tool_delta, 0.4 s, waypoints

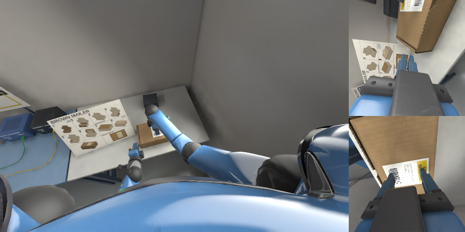R -128 805 395, 0 100 1, -28 -1 96, 70. L -244 775 259, -23 53 82, 15 85 -51, 9. Base. Camera 902, 0 85 53, 100 0 0

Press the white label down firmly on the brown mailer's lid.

R492494479501500500499 L500499502500500500540 B500500500
